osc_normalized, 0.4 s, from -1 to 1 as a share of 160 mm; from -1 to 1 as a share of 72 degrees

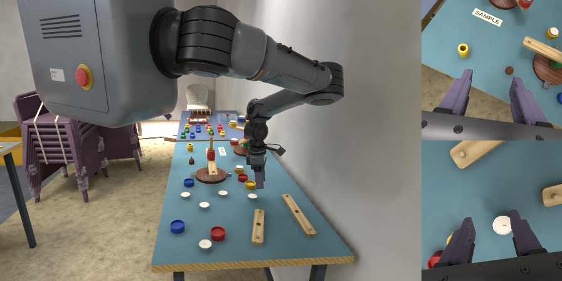R 463 -227 875, 4 -15 -99, -97 -25 0, 50. L 559 326 1053, 50 -40 -76, -63 -78 0, 54. Base. Camera -364 -499 1336, 81 49 -33, 52 -85 1

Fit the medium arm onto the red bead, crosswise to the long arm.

[0.011, -0.196, -0.034, 0.031, 0.002, -0.232, -0.06, 0.000, 0.000, 0.000, 0.000, 0.000, 0.000, -0.15, 0.000, 0.000, 0.000]
